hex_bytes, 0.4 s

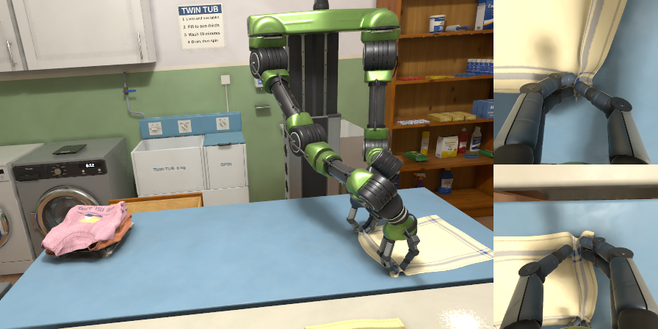R 385 591 840, 0 100 -5, -99 0 -16, 12, tips 0 -14 145, 12 14 147, -12 16 146. L 356 594 1061, 0 100 0, -99 0 -16, 0, tips 0 6 140, 12 -9 144, -12 -8 143. Base. Camera 1458, -2 31 95, 100 6 0

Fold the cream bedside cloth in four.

8017CF807800800800FFF80083F8058007BC8028007CB8017F97CC7FA800800800FFF80080080080080C7F880081B7F7800800800
